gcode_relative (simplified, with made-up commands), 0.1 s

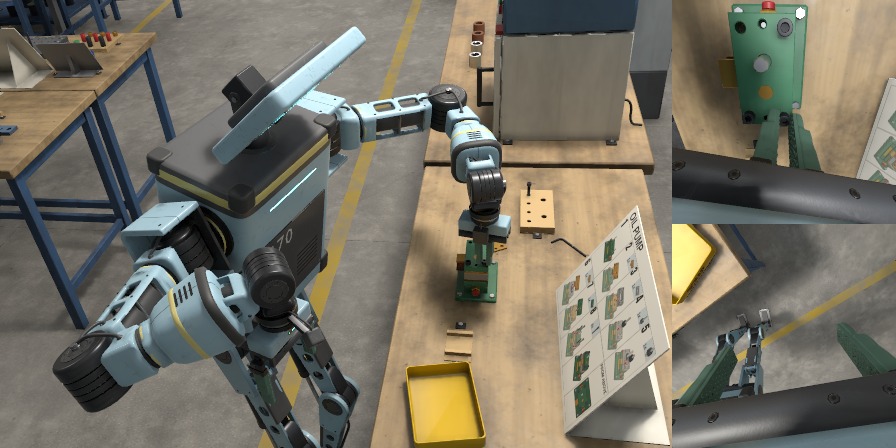R 340 -360 321, -1 0 -100, 0 -100 0, 110. L 432 273 115, 1 0 -100, 99 12 1, 12. Base. Camera 910 -942 1196, -48 65 -59, 85 52 -11

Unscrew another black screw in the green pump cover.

T2 G91 G1 X0.0 Y0.0 Z0.0 A0.0 B0.1 C0.4 S0.0
